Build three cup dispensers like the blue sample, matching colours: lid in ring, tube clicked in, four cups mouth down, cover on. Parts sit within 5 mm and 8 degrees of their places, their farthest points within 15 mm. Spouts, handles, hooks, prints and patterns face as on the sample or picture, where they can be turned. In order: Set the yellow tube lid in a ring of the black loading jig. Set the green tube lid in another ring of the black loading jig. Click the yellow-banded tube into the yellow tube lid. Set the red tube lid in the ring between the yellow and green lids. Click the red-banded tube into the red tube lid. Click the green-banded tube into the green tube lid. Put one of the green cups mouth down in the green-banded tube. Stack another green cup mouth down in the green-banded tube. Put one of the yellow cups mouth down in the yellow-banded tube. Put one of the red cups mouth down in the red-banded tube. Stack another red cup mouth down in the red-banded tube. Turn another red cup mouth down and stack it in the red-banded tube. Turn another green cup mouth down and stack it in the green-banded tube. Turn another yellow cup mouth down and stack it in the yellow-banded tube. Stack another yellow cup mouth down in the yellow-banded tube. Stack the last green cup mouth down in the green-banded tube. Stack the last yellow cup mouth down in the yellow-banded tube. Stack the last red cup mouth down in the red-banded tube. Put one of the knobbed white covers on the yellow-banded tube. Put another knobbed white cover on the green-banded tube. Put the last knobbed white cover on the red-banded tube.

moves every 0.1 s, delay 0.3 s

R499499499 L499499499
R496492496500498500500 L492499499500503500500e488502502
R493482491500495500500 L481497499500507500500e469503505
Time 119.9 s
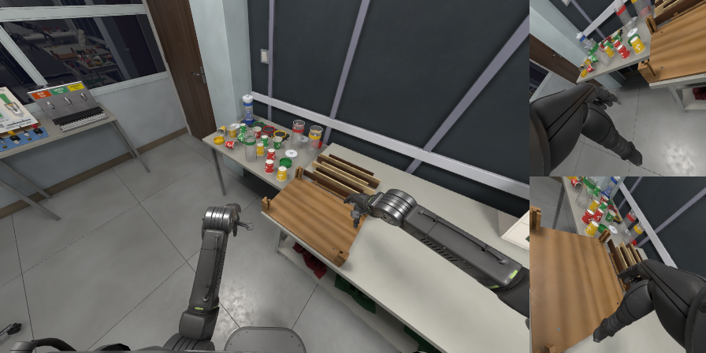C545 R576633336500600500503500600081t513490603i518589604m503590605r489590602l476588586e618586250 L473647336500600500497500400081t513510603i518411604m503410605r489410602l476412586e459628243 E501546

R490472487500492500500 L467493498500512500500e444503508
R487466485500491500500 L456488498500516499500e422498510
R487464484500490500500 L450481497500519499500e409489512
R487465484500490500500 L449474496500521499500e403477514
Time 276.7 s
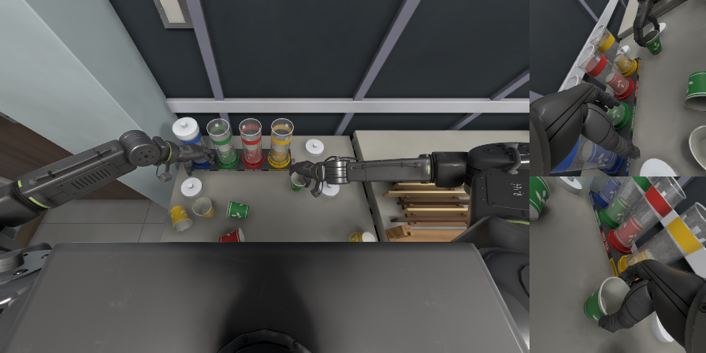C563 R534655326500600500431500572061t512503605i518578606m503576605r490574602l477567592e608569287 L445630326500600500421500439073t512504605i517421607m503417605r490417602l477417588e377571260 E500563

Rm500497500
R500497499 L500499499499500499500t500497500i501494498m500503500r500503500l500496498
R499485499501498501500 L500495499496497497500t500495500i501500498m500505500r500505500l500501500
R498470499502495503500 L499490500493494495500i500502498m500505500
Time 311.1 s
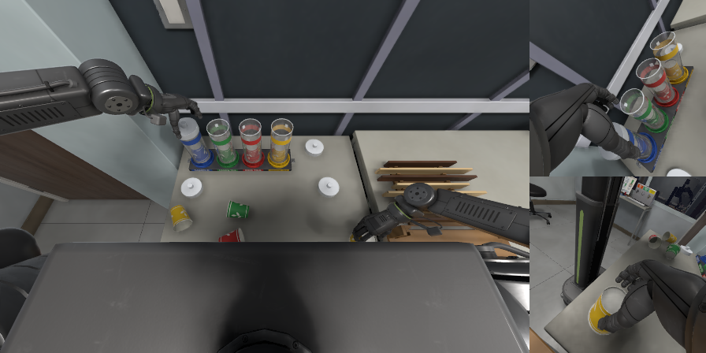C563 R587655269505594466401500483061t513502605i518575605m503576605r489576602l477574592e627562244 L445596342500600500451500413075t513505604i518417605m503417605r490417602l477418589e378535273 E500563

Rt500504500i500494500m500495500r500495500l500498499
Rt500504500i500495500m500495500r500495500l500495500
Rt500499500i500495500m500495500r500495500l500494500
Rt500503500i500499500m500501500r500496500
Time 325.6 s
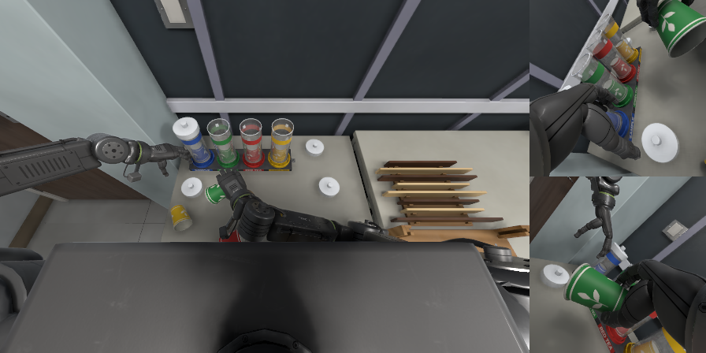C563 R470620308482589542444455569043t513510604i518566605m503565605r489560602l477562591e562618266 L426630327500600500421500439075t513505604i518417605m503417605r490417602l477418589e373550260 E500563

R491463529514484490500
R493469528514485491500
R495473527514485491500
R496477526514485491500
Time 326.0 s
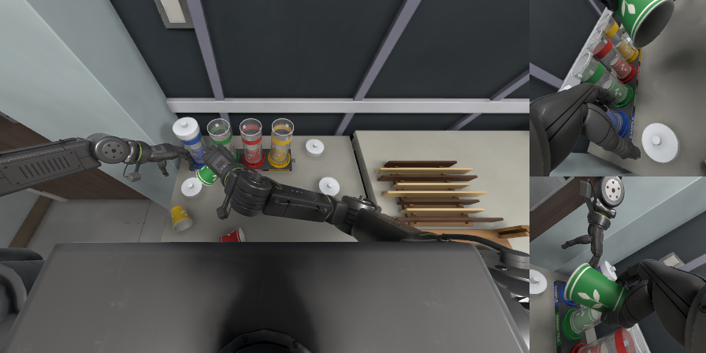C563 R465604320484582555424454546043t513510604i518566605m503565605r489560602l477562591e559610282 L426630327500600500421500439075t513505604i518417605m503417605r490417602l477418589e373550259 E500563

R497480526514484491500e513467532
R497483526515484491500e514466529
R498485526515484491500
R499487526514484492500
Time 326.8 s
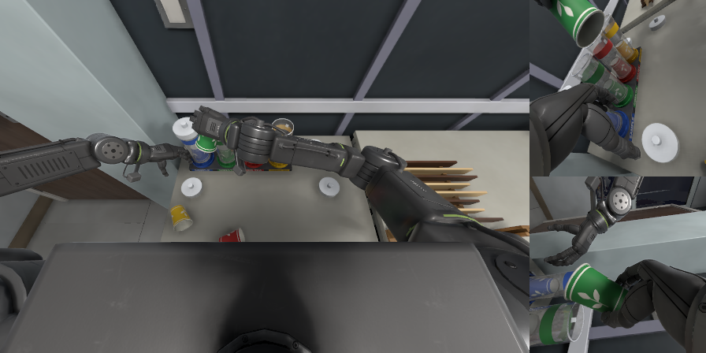C563 R462591340475563573406465498043t513510604i518566605m503565605r489560602l477562591e567588302 L426630326500600500421500439075t513505604i518417605m503417605r490417602l477418589e373550259 E500563

R499488525514484491500
R499489525514484492500
R500491525514484492500
R501504523514485491500
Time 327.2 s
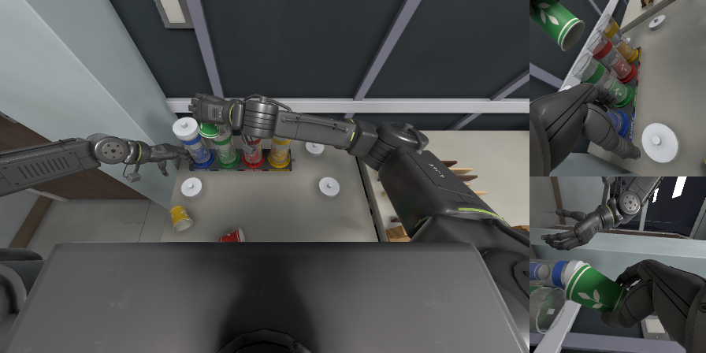C563 R461587349467554578406478475043t513510604i518566605m503565605r489560602l477562591e570574308 L426630326500600500421500439075t513505604i518417605m503417605r490417602l477418589e373550259 E500563

R501518520514486491500
R501530513512488493500
R501533506508492495500
R501525500504495497500
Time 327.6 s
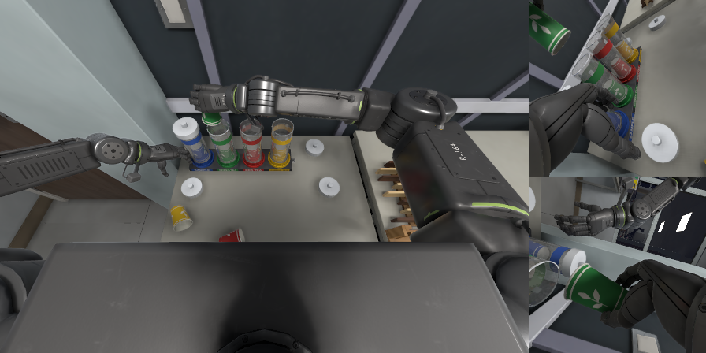C563 R460588357459545579410492458043t513510604i518566605m503565605r489560602l477562591e570560312 L426630326500600500421500439075t513505604i518417605m503417605r490417602l477418589e373550259 E500563

hold
hold
hold
hold
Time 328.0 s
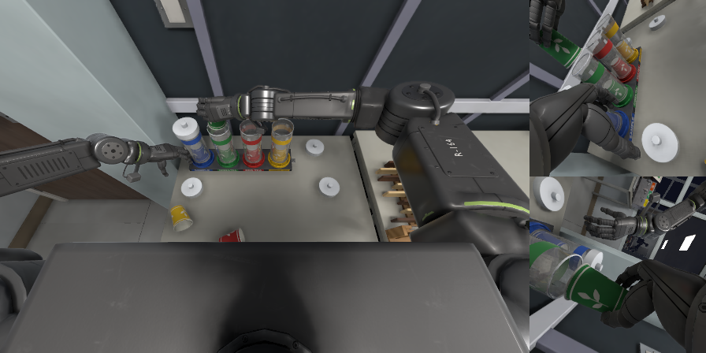C563 R460597358455541579413499451043t513510604i518566605m503565605r489560602l477562591e568560312 L426630326500600500421500439075t513505604i518417605m503417605r490417602l477418589e373550259 E500563

R500506498502500500500
R499514497504500500500
R499525497
R500532497t500504500i500498500
R501535498t500501500i500499500m500499500
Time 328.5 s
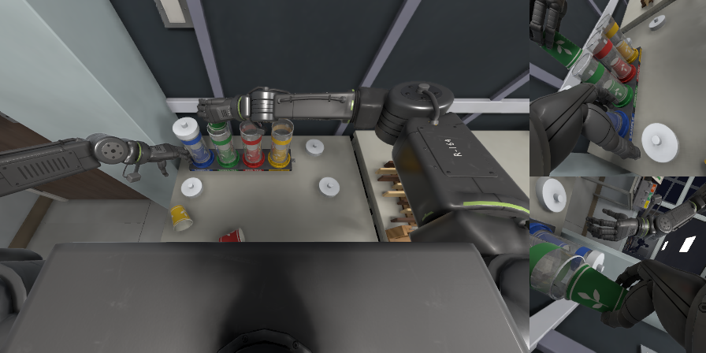C563 R460598358455540579413500450043t513510604i518566605m503565605r489560602l477562591e568563312 L426630326500600500421500439075t513505604i518417605m503417605r490417602l477418589e373550259 E500563

R501531498t500499500i500501500m500501500r500501500l500501500
R501520498t500499500i500501500m500502500r500502500l500502500
R501509499t500498500i500502500m500503500r500503500l500503500
Rt500497500i500503500m500503500r500503500l500503500
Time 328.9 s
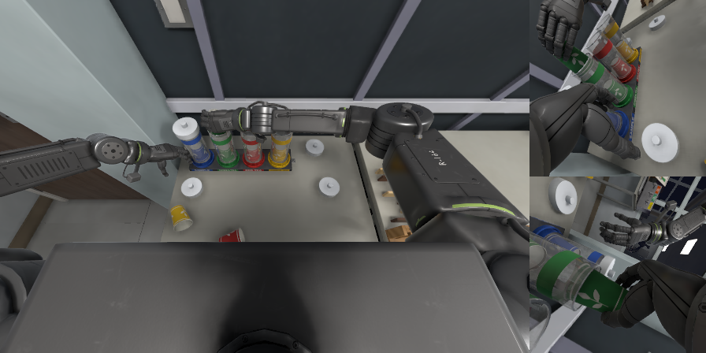C563 R459609358455539580413501450043t513510604i518566605m503565605r489560602l477562591e566572310 L426630326500600500421500439075t513505604i518417605m503417605r490417602l477418589e373550259 E500563

Rt500495500i500506500m500506500r500507500l500507500
Rt500494500i500507500m500508500r500513500l500513499
Ri500506500r500512500
Rt500498500m500504500
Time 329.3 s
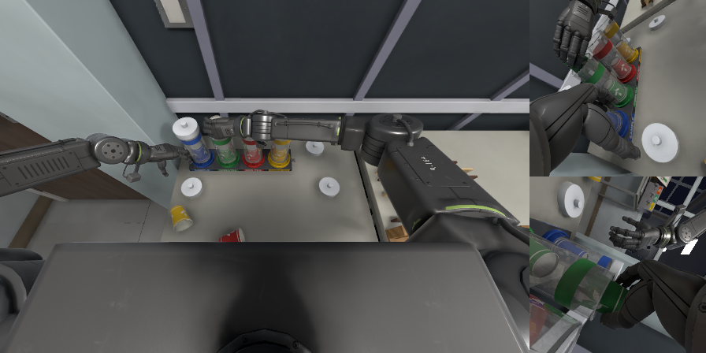C563 R459613358455539580413501450049t513507604i518569605m503568605r489564602l477565592e566574309 L426630326500600500421500439075t513505604i518417605m503417605r490417602l477418589e373550259 E500563

hold
hold
hold
R502488498498503500500 L500493499498501496500t500494500i500505500m500505500r500506500l500504502
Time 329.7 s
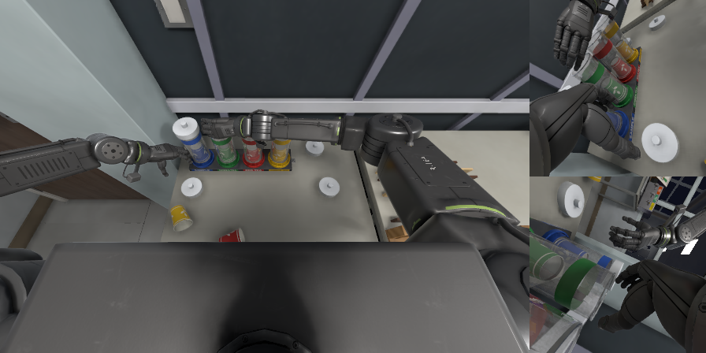C563 R459613358455539580413501450061t513502604i518576605m503576605r489576602l477578591e566574309 L426630326500600500421500439075t513505604i518417605m503417605r490417602l477418589e373550259 E500563

R506478498494506500500t500499500i500502500m500502500r500502500l500501500 L499488499495501492500
R520474497489510501500t500493500i500507500m500507500r500507500l500505498 L496487495491502488500
R535478496486512501500l500505498 L494491490487501487500t500495500i500504500
R550485494484513502500 L490503480484501487500t500499500i500501500m500501500
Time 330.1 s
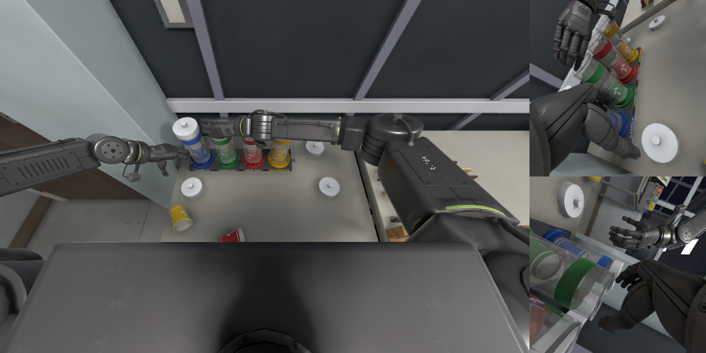C563 R460610358457541581412500453062t513502604i518576605m503576605r489577602l477578590e567573309 L425629326504600497421501439067t513501605i518421605m504421605r490421602l477420590e373549258 E500563

R559490493484514502500l500502499 L486516472483500487500
R563494492483514502500 L483528464484501486500
R563497492483514501500 L480534460488502484500
R563498492483514501500 L477536457494503482500
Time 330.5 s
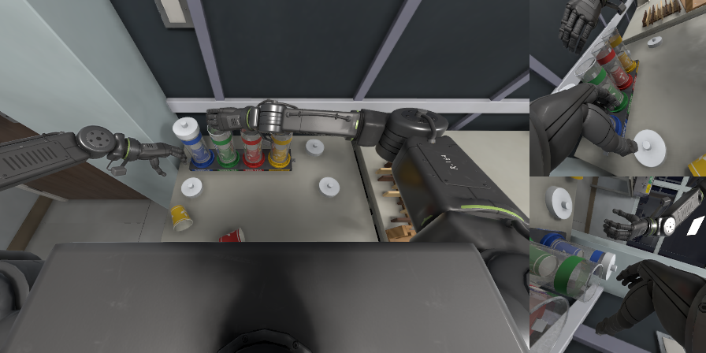C563 R475605356468554578406491468075t513495604i518583605m503583605r489583602l477583589e580570306 L422629320519596480420503440062t513498604i518423605m504422605r490422602l477421590e372551257 E500563

R563500491483515502500 L476536457499504481500
R564502490483515502500 L481534465502504484500e503526498
R564504489483515502500 L489530476502504487500e505532499
R563506489483514501500 L496520486e504526498
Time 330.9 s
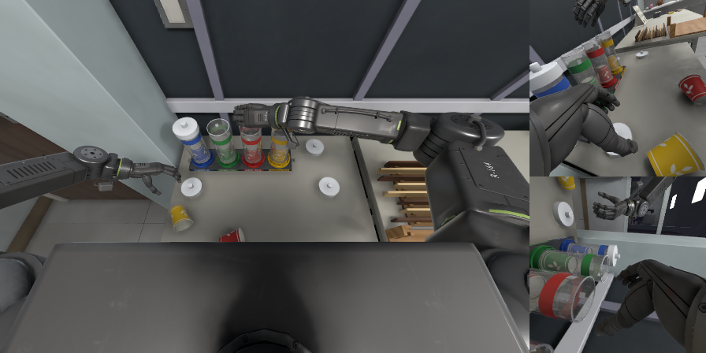C563 R497604353480569570402485487075t513495604i518583605m503583605r489583602l477583588e597566298 L415641306538587469420514442063t513498604i518423605m504423605r490422602l477422590e372555256 E500563

R563507488482514501500 L499511493
R562509488482514501500e530481468 L500503497500500499500
R562511488483515501500e527481468
R561514490483515501500e523485469
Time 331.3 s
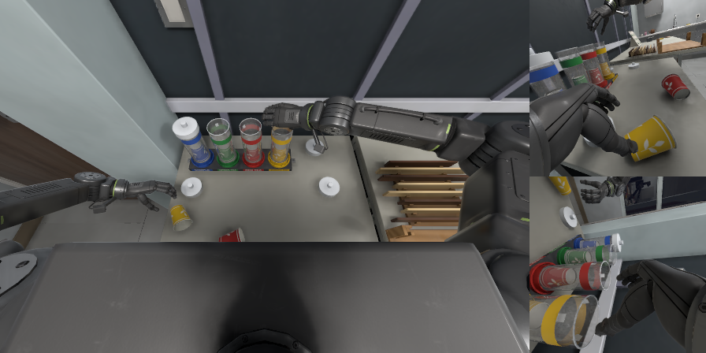C563 R519606349489582557402482507075t513495604i518583605m503583605r489583602l477583588e610560287 L412649300547583469420524445063t513498604i518423605m504423605r490422602l477422590e374563255 E500563

R560516491483515502500
R559517491483515502500
R558518492483515501500
R557520492483514501500
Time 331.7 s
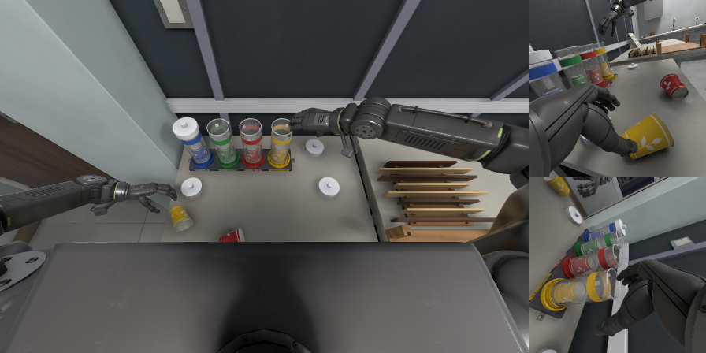C563 R540611345496592540405484528075t513495604i518583605m503583605r489583602l477583588e619555276 L412649300547583469421525445063t513498604i518423605m504423605r490422602l477422590e374564255 E500563

R556522493483514501500
R554525494483514501500
R549527495484514501500
R537528497486512501500
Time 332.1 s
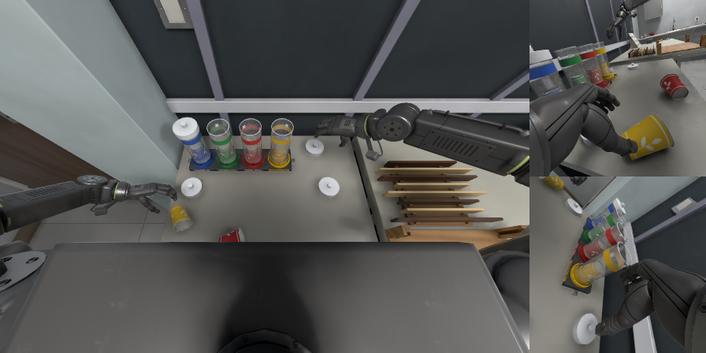C563 R558617342500597523411489545075t513495604i518583605m503583605r489583602l477583588e623554267 L412649300547583469421524444063t513498604i518423605m504423605r490422602l477422590e374564256 E500563

R524526498489510501500
R512518499493506500500
hold
hold
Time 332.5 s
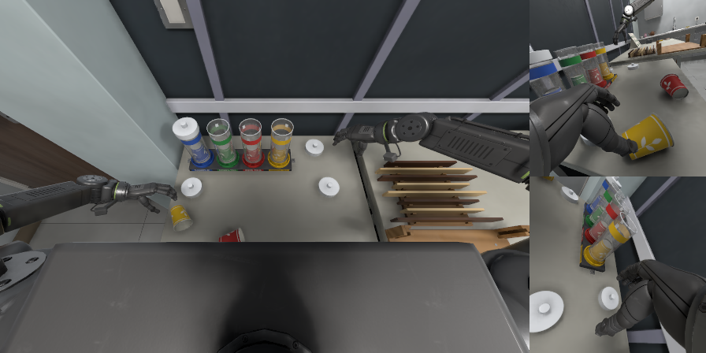C563 R574628340500600503421498561075t513495604i518583605m503583605r489583602l477583588e624556265 L412649300547583469420524444063t513498604i518423605m504423605r490422602l477422590e373564256 E500563

hold
hold
hold
hold
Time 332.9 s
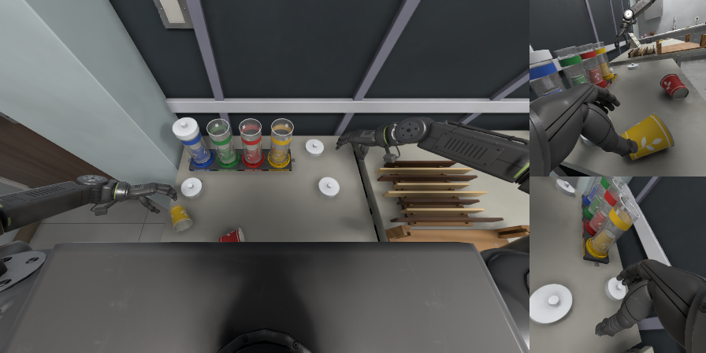C563 R575631340500600500422500563075t513495604i518583605m503583605r489583602l477583588e623557266 L412649300547583469420524444063t513498604i518423605m504423605r490422602l477422590e373564255 E500563

L500500499
hold
R499499499
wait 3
L502510498
L504521496
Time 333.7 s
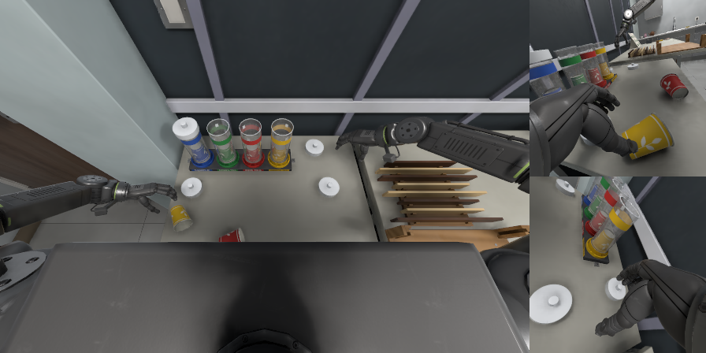C563 R575630340500600500422500563075t513495604i518583605m503583605r489583602l477583588e623557266 L412650300547583469420524444063t513498604i518423605m504423605r490422602l477422590e373564256 E500563

L506530495
L506532495
L506531495499500501500
L506529495t500497500i500504500m500503500r500503500l500503501
L504520496t500495500i500506500m500505500r500505500l500505501
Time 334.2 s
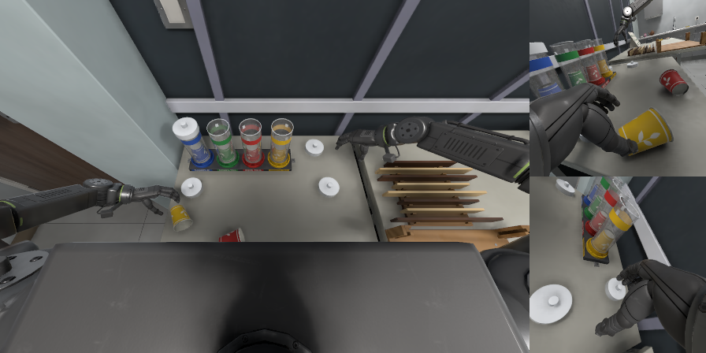C563 R575630340500600500422500563075t513495604i518583605m503583605r489583602l477583588e623557266 L413657299547582469421525444063t513498604i518423605m504423605r490422602l477422590e376570258 E500563

L502511497i500506500m500505500r500505500l500504501e504512498
Lt500495500i500506500m500505500r500505500l500506500
Lt500495500i500506500m500505500r500505500l500505500
Li500506500m500505500r500505500l500505500
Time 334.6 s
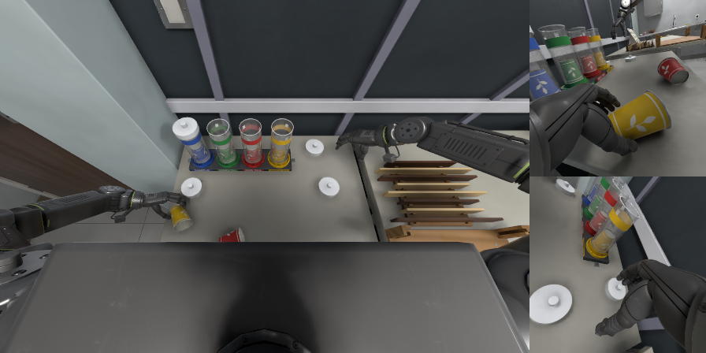C563 R575630340500600500422500563075t513495604i518583605m503583605r489583602l477583588e623557266 L415666297547582468420524444056t513495604i518427605m504426605r490426602l477426592e379577259 E500563

Lt500501500i500500501m500505500r500505500l500505500
Li500499500m500505500r500505500l500505500
Lm500502500r500505500l500505500
Lt500494500i500503500m500499500l500501500
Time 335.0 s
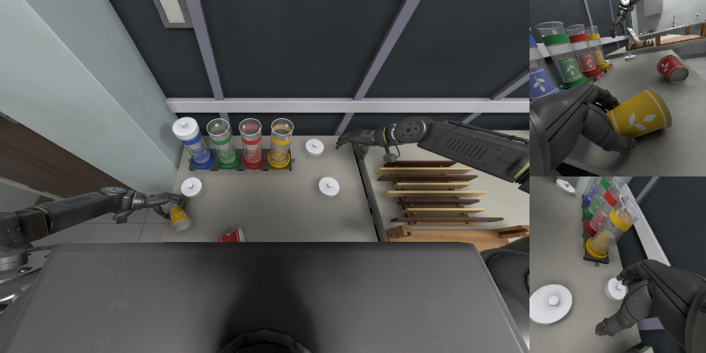C563 R575630340500600500422500563075t513495604i518583605m503583605r489583602l477583588e623556266 L415666297547582468420523444048t513493605i518431605m504432605r490432602l477432592e379577258 E500563

Lt500492500i500504500m500499500
hold
Lm500503500r500501500l500501500
Li500504500
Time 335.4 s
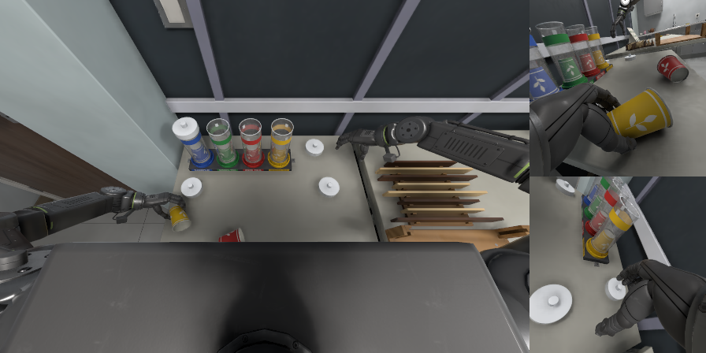C563 R575630340500600500422500563075t513495604i518583605m503583605r489583602l477583588e623556266 L415666297547582468420523444048t513492605i518431606m504432605r490437602l477436592e379577258 E500563

L501497500501500500500
L503486503502500501500
L507472507504500502500e490483487
L515460516507500504500e488477485
L523454525510501506500
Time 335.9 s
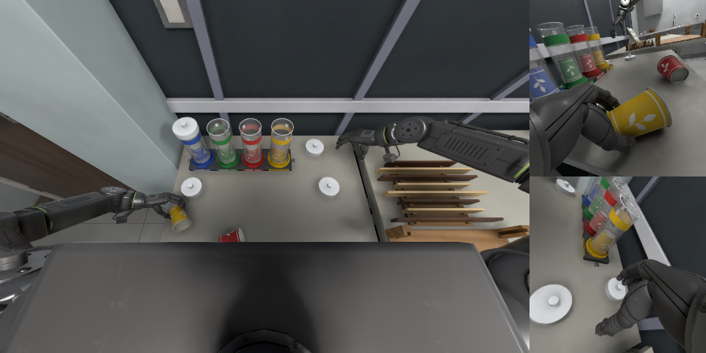C563 R575630340500600500422500563075t513495604i518583605m503583605r489583602l477583588e623556266 L415665298546583469420524444046t513491605i518432606m504433606r490438602l477437592e378576258 E500563

L529452532513501508500
R501500500 L531452534514501508500
L533453533515500508500
L534454532515500508500t500494499i499504499m500503499r500502500l500501500
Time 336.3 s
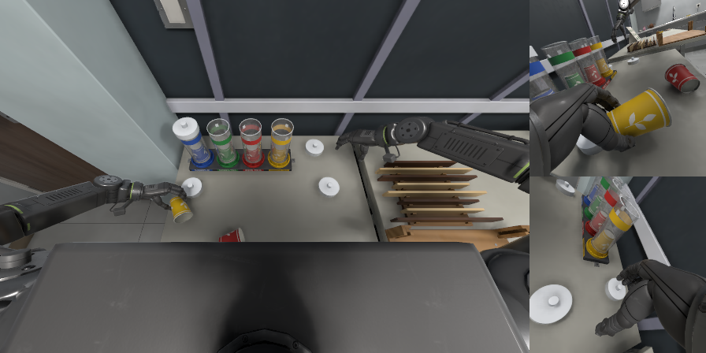C563 R575630340500600500422500563075t513495604i518583605m503583605r489583602l477583588e623557266 L422651306540589477418523448045t513491605i518433606m504434606r490438602l477437592e374568254 E500563

L537454530515500508500
L539455529515501509500
L542456527516501509500
L544458526517500509500
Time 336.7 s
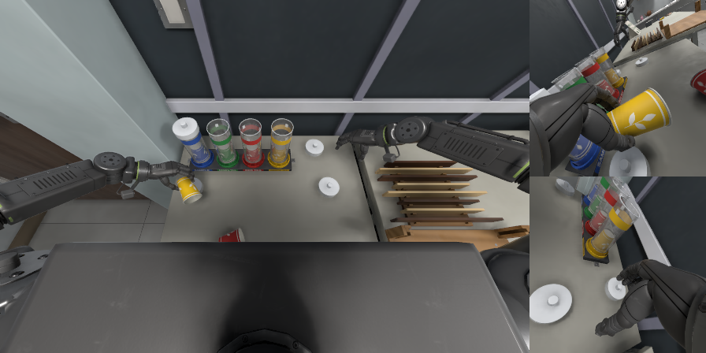C563 R575631340500600500422500563075t513495604i518583605m503583605r489583602l477583588e623557266 L435633319529596496415523453044t513491604i517433605m504434605r490439602l477437592e373562254 E500563

L546460524517500509500
L548461522517500510500
L550463519517501510500e513507534
L552464518518500510500e518508540
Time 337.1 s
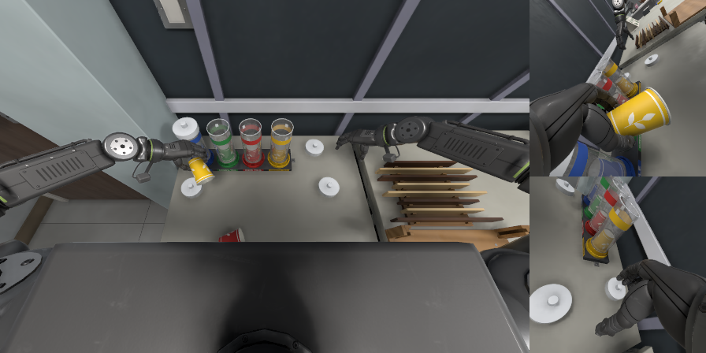C563 R575631340500600500422500563075t513495604i518583605m503583605r489583602l477583588e623557266 L450619329517597514412522458044t513490604i517433605m504434605r490439602l477438592e374561260 E500563

L554466516518500510500e524513544
L555467516519500510500
L556469515519500510500
L556471516520500511500
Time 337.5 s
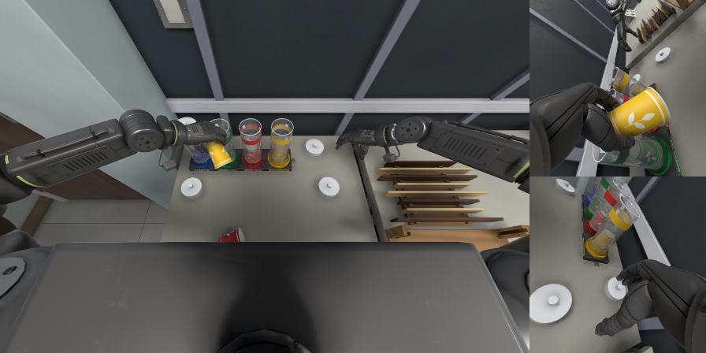C563 R575630340500600500422500563075t513495604i518583605m503583605r489583602l477583588e623557266 L468607336505594534409518463044t513490604i517434605m504435605r490439602l477438592e380564273 E500563

L555475516520500511500
L553479517520500512500
L551483518520500512500
L548488519520500512500e554504536
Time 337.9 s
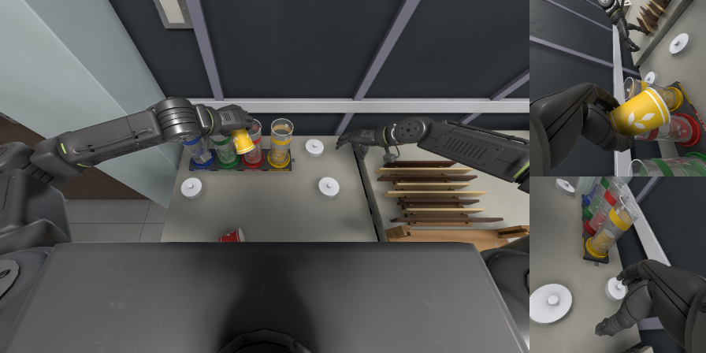C563 R575631340500600500422500563075t513495604i518583605m503583605r489583602l477583588e623557266 L485598342495585552407515467044t513490604i517434605m504435605r490439602l477438592e394570290 E500563

L545492520520500512500
L541497521520501512500
L537503522519501512500
L532509522519501512500
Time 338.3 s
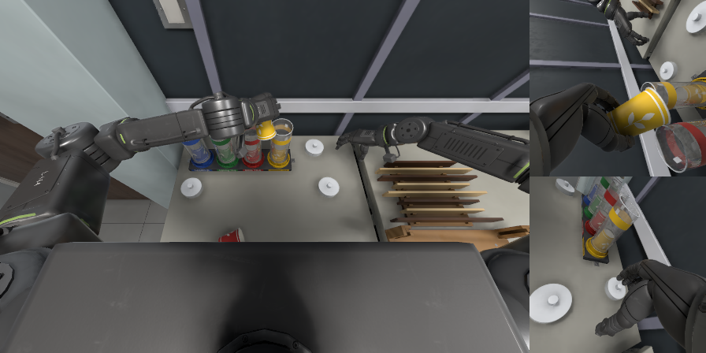C563 R575631340500600500422500563075t513495604i518583605m503583605r489583602l477583588e623556265 L502592349484569571405509470044t513490604i517434605m504435605r490439602l477438592e413572304 E500563

L522516517517500510500
L512521510514500509500
L504518504
hold
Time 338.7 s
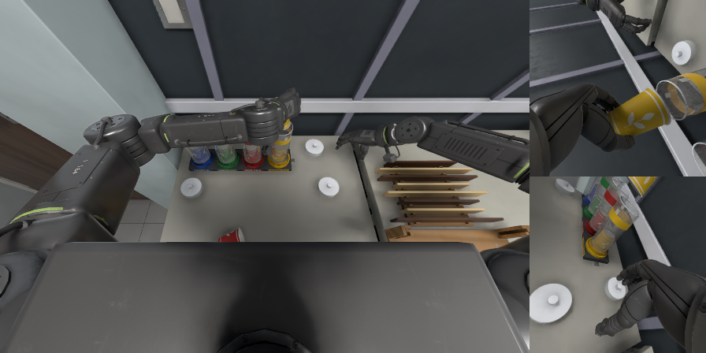C563 R575631340500600500422500563075t513495604i518583605m503583605r489583602l477583588e623556265 L515594358475546585404502471043t513490604i517434605m504435605r490439602l477438592e428574308 E500563

L499503499501501501500
Lt499495500i501503500
hold
hold
